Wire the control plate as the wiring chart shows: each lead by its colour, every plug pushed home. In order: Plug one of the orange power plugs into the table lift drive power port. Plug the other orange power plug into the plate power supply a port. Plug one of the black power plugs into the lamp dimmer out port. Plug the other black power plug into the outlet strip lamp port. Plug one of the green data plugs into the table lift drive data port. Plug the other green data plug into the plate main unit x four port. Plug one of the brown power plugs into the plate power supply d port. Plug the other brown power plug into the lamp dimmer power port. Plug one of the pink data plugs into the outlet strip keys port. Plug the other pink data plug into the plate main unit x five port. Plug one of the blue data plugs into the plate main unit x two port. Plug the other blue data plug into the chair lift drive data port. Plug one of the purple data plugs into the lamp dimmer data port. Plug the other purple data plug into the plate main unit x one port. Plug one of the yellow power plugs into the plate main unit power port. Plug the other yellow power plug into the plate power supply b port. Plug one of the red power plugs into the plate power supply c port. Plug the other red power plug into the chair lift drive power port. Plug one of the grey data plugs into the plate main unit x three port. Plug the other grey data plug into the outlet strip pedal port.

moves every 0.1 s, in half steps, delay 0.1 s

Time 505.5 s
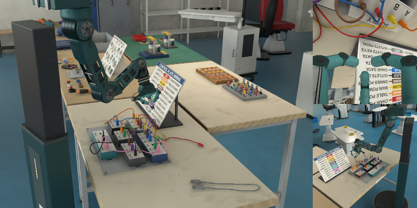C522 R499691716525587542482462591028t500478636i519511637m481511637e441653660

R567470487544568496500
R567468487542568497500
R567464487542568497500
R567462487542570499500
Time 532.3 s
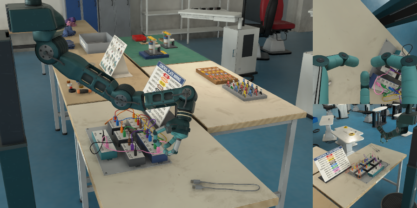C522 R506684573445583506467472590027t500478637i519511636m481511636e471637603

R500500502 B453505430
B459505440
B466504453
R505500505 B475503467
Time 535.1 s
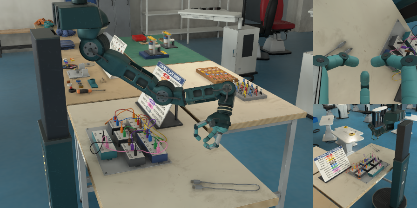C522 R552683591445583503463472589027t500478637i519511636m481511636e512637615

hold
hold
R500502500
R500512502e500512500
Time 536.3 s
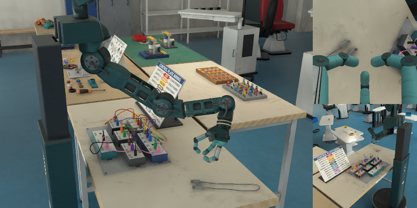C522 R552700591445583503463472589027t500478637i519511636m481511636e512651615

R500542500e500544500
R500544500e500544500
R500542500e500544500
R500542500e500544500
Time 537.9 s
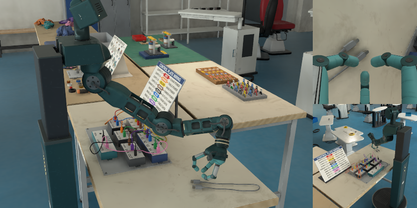C522 R551722592445583503463472589027t500478637i519511636m481511636e512673615

R496518502
hold
R500500500
hold
R500504500
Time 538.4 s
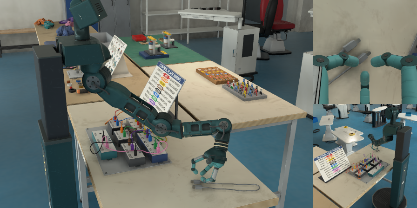C522 R550725592444583503463472588027t500478637i519511636m481511636e511674616

R500516500498502500500
R500528500498504500500
R500528500
R500522498
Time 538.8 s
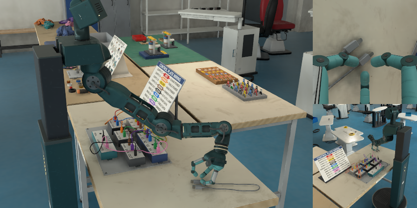C522 R550729592444583503464472589027t500478637i519511636m481511636e511674616

R500518498
R498518500t500502500i498499500m502499500
Rt500504500i496498500m504498500
R498510500t500504500
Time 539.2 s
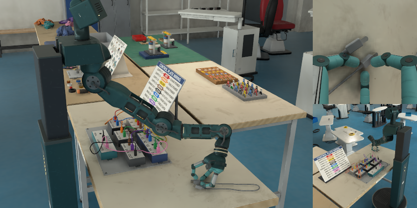C522 R551731592444583503464473589025t500480636i518510636m482510636e512673616

R498510498t500504500i496498500m504498500
Rt500504500i496498500
Ri496498500m503498501
Rt500503500i496498500m503498501
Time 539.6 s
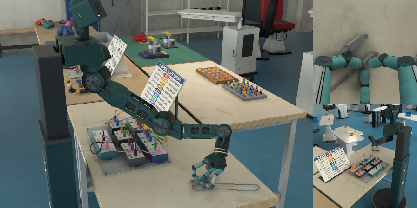C522 R551732592445583503464472589016t500485636i514508636m485508636e512673616

Rt500499500i501500500m503498501
Rm504498500
Rt500498500i501500500m504498500
Rm504498500
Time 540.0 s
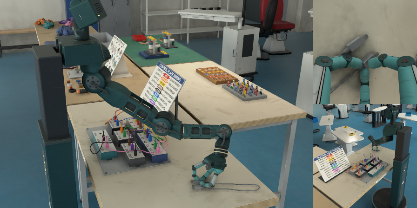C522 R551732592445583503464472589013t500485636i514508636m489506636e512673616

Rt500500501m499500500
Rt500503499i496498498m503498497
hold
hold
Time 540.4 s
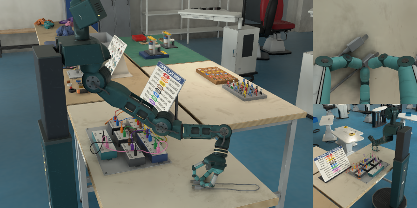C522 R551732592445583503464472589011t500485636i514508635m490506636e512673616

hold
Rt500503498i497498499
R496510501
hold
R496512501
R498514500
hold
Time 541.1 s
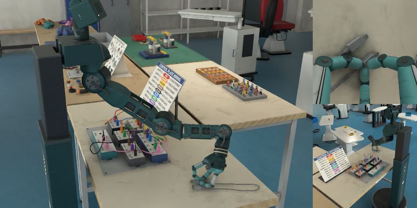C522 R551732592445583503464473589010t500485636i513507634m491505635e512673616

hold
hold
hold
R496508501
R496500501
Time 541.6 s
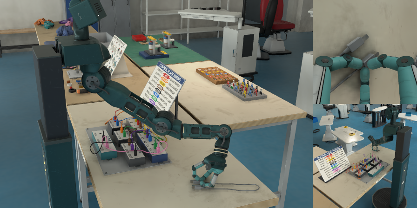C522 R551732592445583503464473589010t500485636i513507634m491505635e512672616

R496486501
R498470500
R498458500t500502499i498499499m504498498
R498458500t500503499i498499499
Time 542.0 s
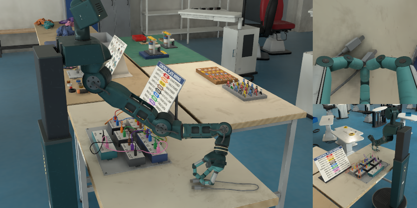C522 R551728592444583503464472589007t500487635i510506634m491505635e511674616

R500474500i497498498m505497497
Rt500504498m506497497
Ri499499500m504497497
Rt500504498i499499500m505497496
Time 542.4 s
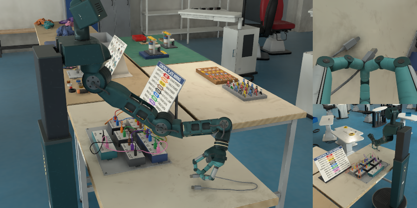C522 R551724592444583503464472589004t500488635i508504632m492505635e511674616

Rt500504498i498499500m506497496
hold
R500496500t500504498
R500486500t500505498m507496496e498488500
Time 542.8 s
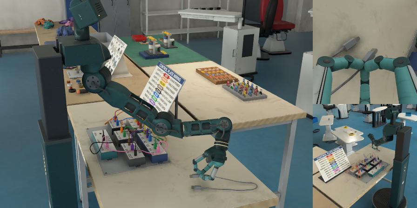C522 R550723592444583503464472589003t500488636i507504633m492505636e511673616

R500472500e498472500
R498460500e498462500
R498450500t500505497i497498499e498460500
R500452500e500460500
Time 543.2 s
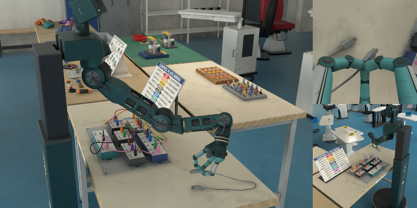C522 R550717592444583503464472589003t500489636i507504633m492504637e511669616

R500458500e500462500
R500464500e498462500
R500462500t500506496m508495494e498460500
R500460500e500460500
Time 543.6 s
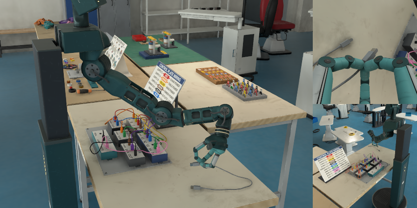C522 R550708592444583503464472589002t500489636i507504634m492505637e511661616

R500460500e498462500
R500464500e498462500
R500462500e498462500
R500462500e498462500
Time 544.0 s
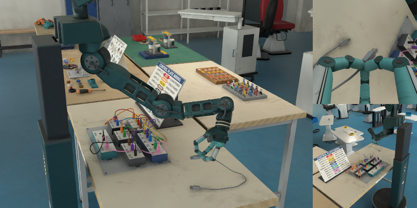C522 R550700592444583503464472589002t500489637i507504634m492504637e511652616

R500464500e498462500
R500464500e498462500
R498462500e498462500
R500470500e498462500
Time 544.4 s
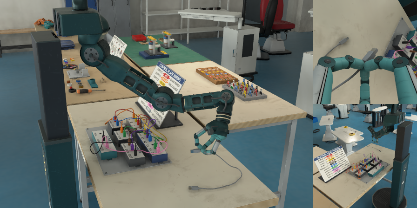C522 R550692592444583503464472589002t500489637i507504634m492504637e511644616

R500484500e498472500
Re498488500
hold
hold
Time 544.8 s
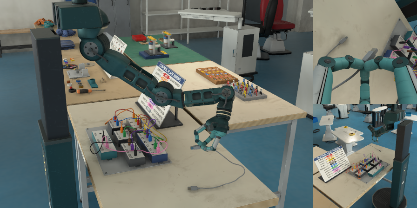C522 R550689592444583503464472589002t500489637i507504634m492504637e511638616

hold
hold
hold
hold
